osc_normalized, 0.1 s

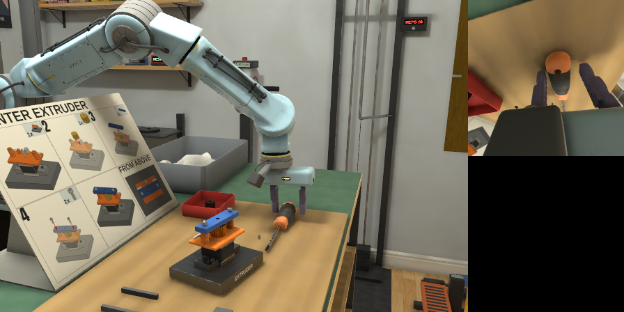R 700 38 35, 7 0 -100, 100 0 7, 48. Base. Camera 907 -843 361, -32 92 -23, 94 33 0

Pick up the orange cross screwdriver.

[0.010, -0.001, -0.021, 0.000, 0.000, 0.000, -0.33, 0.000, 0.000, 0.000]
